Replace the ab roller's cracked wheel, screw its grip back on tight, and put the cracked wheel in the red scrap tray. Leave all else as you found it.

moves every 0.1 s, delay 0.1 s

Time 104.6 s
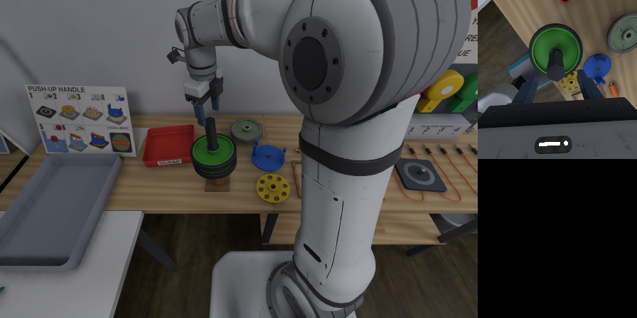C551 R479598370500600501539499592066e524517291

R520497546504453494500
R521508546504450493500
R520514542504450491500
R518516540503450490500
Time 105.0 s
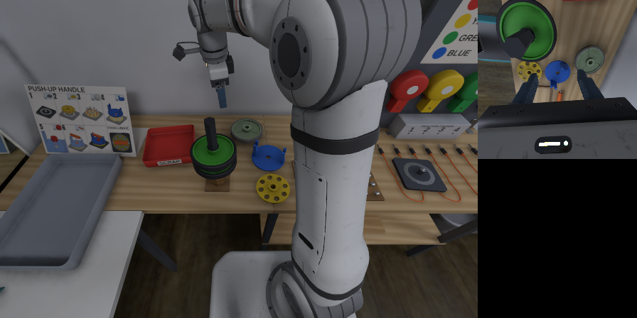C551 R489598391507599510462493592066e523521302

R517516538502450489500
R517516536502450488500
R516516534501450487500
R515517533500451486500
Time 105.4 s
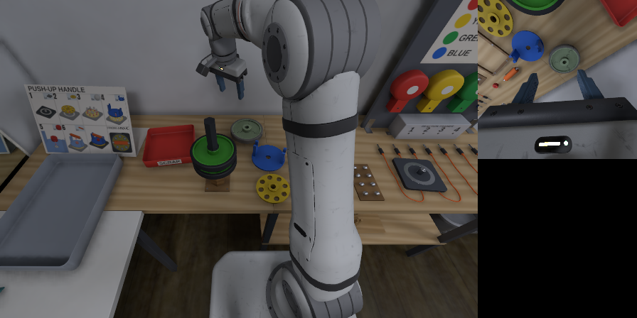C552 R495604405511598518413501549066e522524308

R514520532500452484500
R513522530499452483500
R512523528498452482500
R512525527498452481500
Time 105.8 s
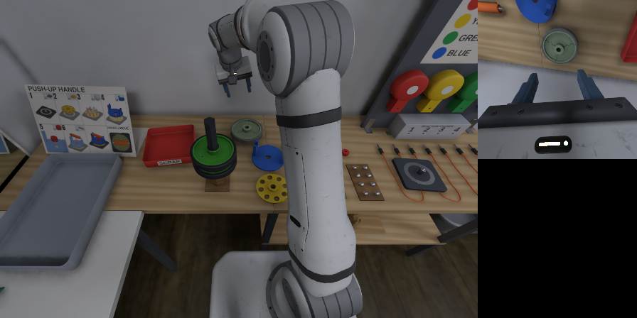C551 R501613419517595527405523480066e521529317

R512527525497453480500
R510529522497454479500
R509532521496454477500
R509534519495455476500
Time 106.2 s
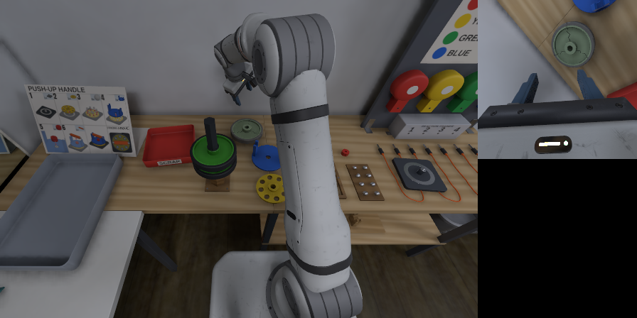C551 R506627430523590538459544420066e519536327

R508536517494456476500
R507538514494456475500
R505541512493457473500
R504544511493458472500
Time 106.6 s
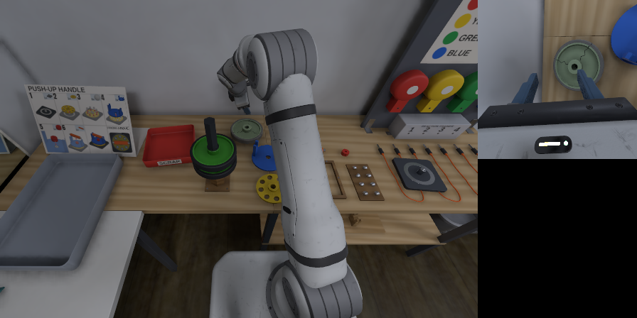C551 R509641436527585545524540411066e518542333

R503549509492460472500
R503549506492463474500
R501541504494471479500
R501529501496481486500
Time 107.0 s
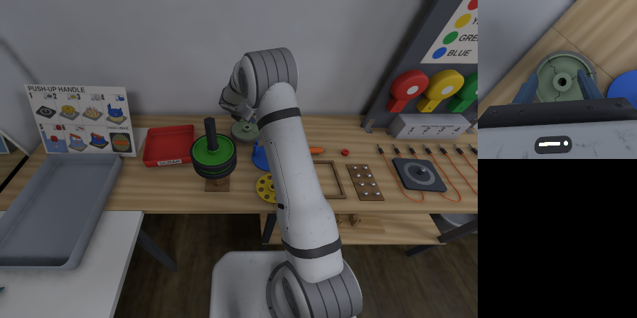C552 R511662440531579553579509439066e515552341

R500515500498491493500
hold
hold
hold
hold
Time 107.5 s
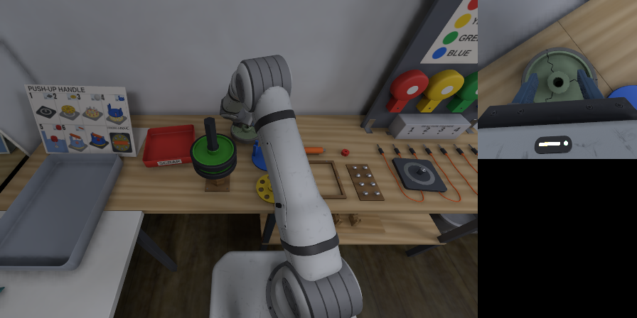C551 R511667440532578554586500450066e514557344

R501511499
R501522499
R500522500
R499513501
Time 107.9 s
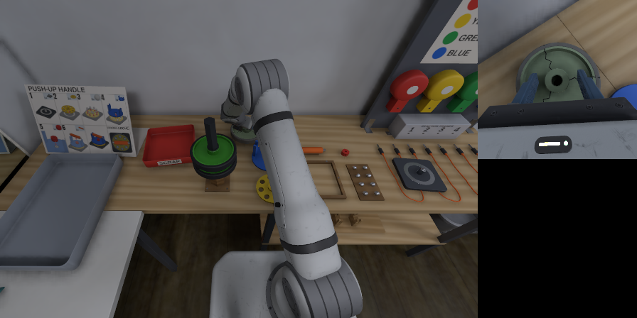C552 R511674440532578554586500449066e513560346

R500506500
hold
R500500500
hold
R500499499500500500460
R500500500500500500460
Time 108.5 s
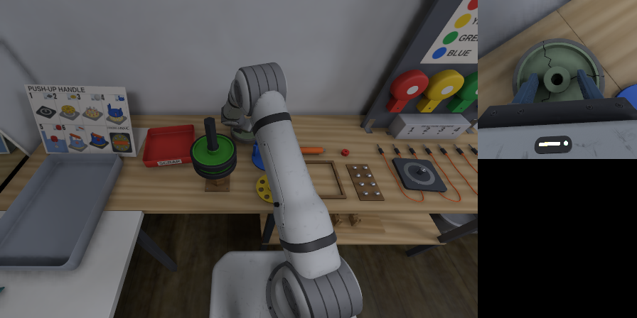C551 R511676440532578554586500449066e513562347

R500500500500500500460
R500500500500500500460
R500499500500500500460
R500499500500500500490
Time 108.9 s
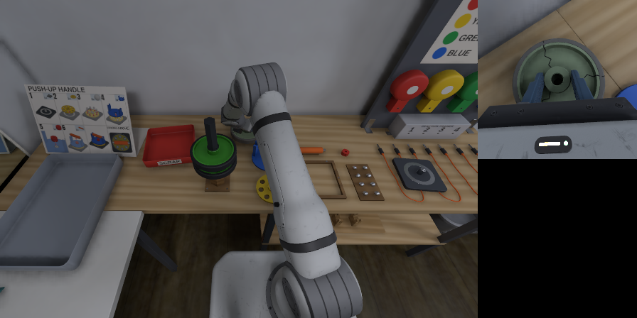C552 R511676440532578554586500449044e513562347

R500499500500500500490
R500499499500500500490
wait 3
R500499500
hold
hold
R500485500
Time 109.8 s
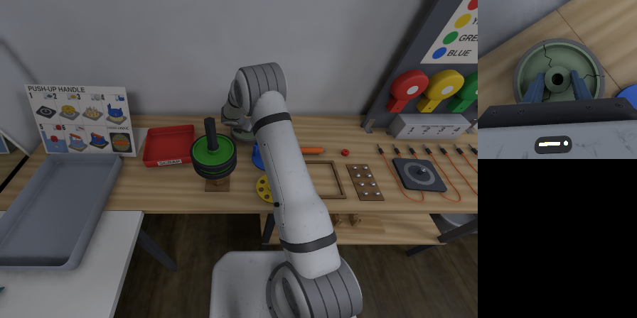C552 R511676440532578554586500449044e513562347

R499469500501499500500
R493455500501496500500
R485450500500493500500
R471455502500491500500
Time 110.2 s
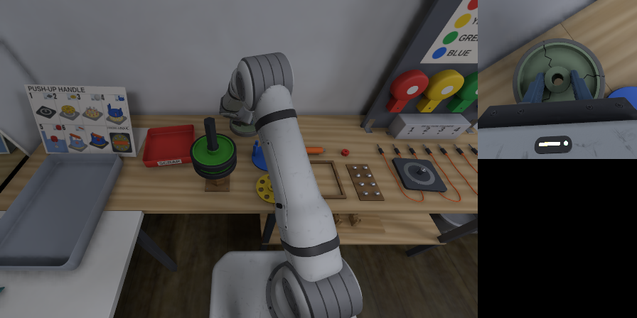C552 R509662440530577556588500453044e514555343

R458465502500490500500
R449478503500489499500
R444488503500488500500
R443494501500487500500
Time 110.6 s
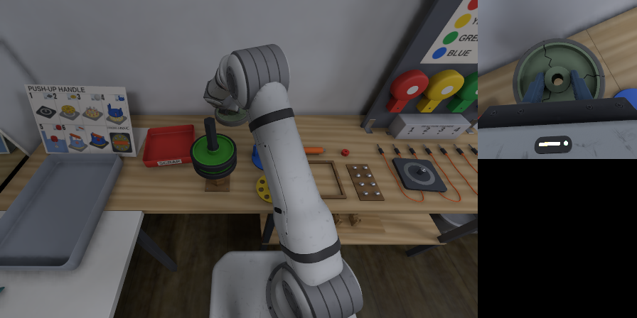C552 R487649441519578560595500469044e507550336

R443496499501486500500
R443497495501486500500
R443497490500486500500
R444497485500486500500
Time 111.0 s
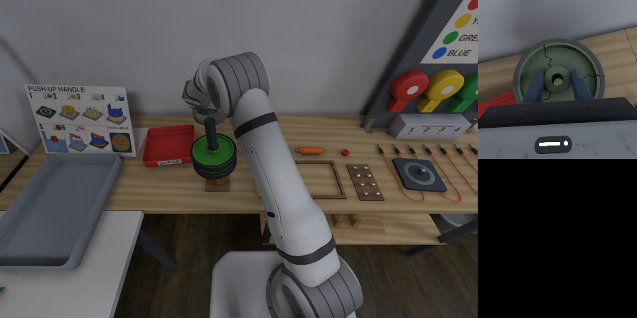C552 R462648439507578563599499490044e499553334

R446497481500486501500
R448497476500487501500
R450497473500487500500
R451500470500488500500
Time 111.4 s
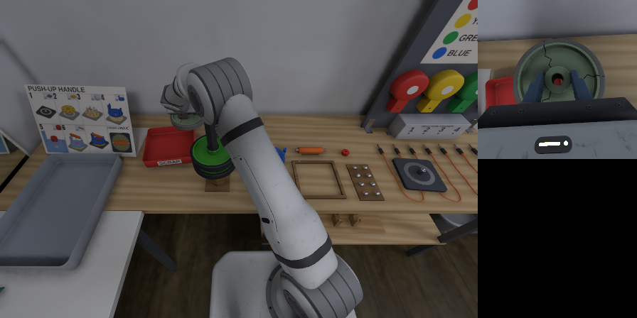C552 R442648431496578563600500507044e493553331

R452505470500489500500
R457515473500490500500
R464523477500491500500
R478524485500493501500
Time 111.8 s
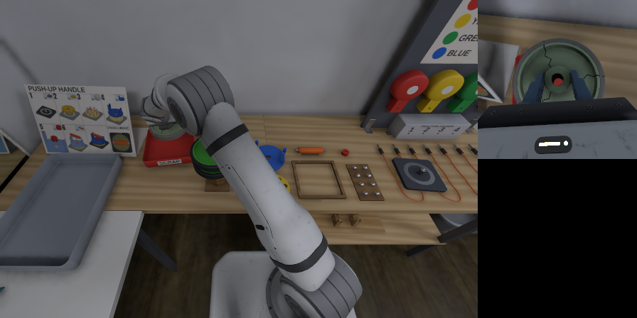C551 R423652419486578561597499523044e485554326

R490520493500496501500
R498510498
R500503499500499500500
hold
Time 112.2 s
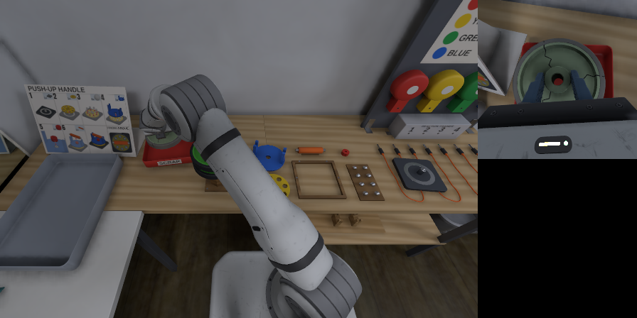C552 R419659416482578560596500528044e481558326

hold
hold
hold
R506512499
R510526499
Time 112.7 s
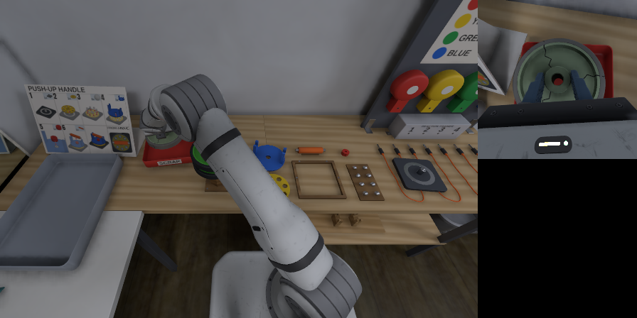C551 R419660416482577561596500529044e481558326

R508533499
R503530499
R501522499
R500515500
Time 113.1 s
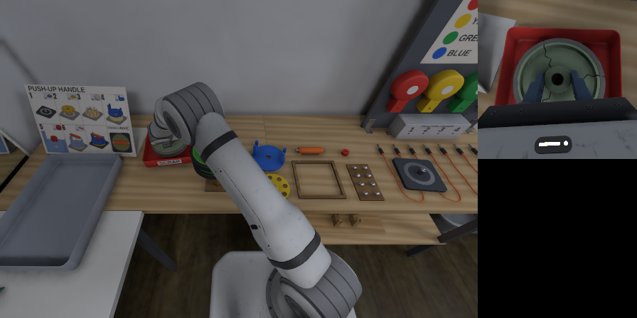C552 R422673416482578560596500529044e480564330

R500507500
hold
hold
R501502499
R501501499500500500523
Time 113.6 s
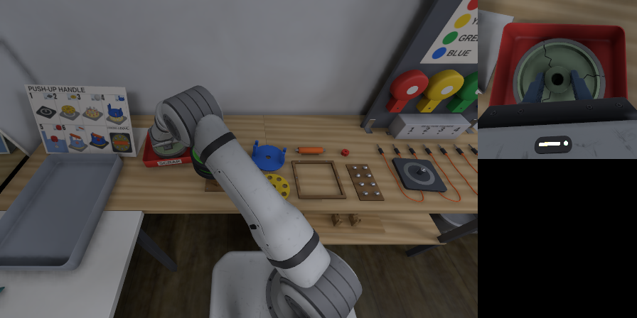C551 R421675416482577561596500529044e479566331

hold
hold
R500500500
hold
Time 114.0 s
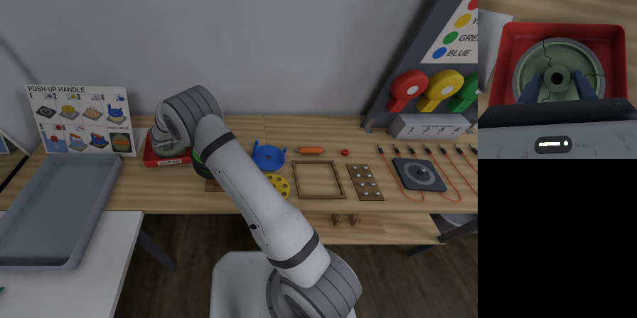C552 R422675416482577561596500529063e479566331

hold
R500497500
R500486499
R501472498
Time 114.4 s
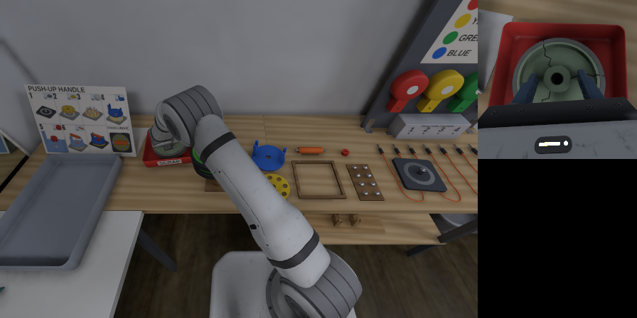C552 R422674416482577561596500529067e480565330

R502460493
R504454486
R507456476
R509462471
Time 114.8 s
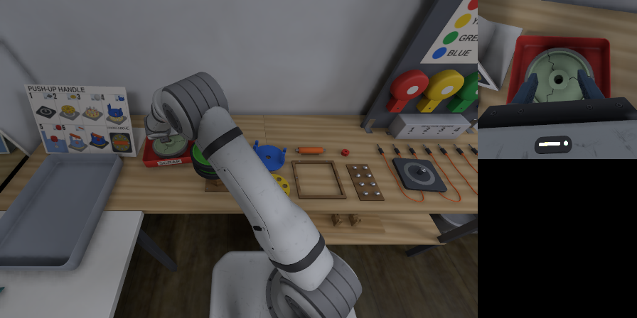C552 R422660413481577561596500529067e483555325

R508472474
R506481480
R503491489
hold
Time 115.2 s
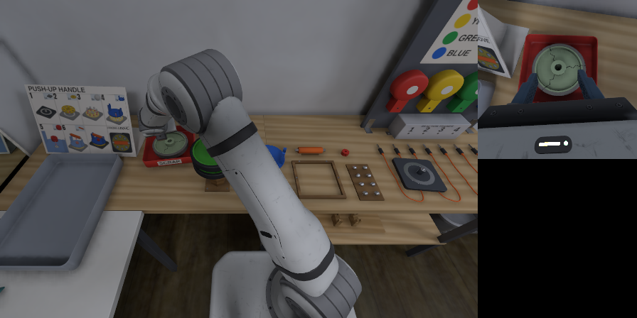C551 R426647402481577561596500529067e488543316

hold
hold
hold
hold
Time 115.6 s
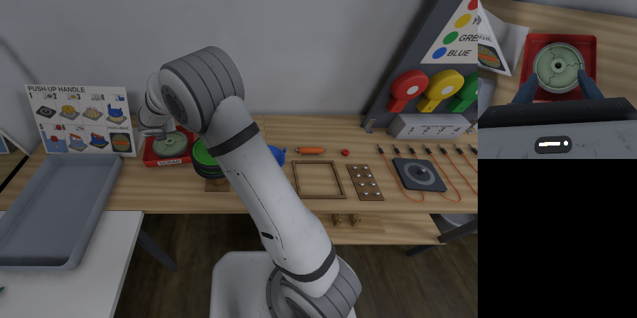C552 R426646402482577561596500529067e489542315

hold
hold
hold
hold
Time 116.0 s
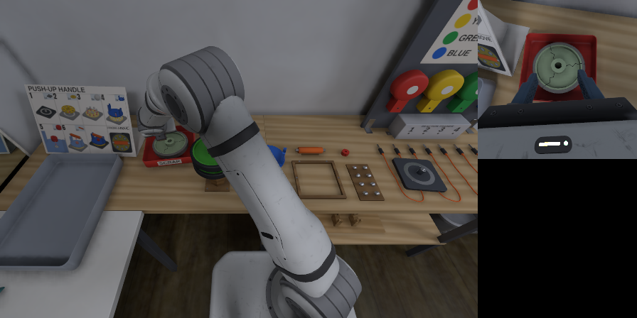C551 R426646402482577561596500529067e489542315

hold
hold
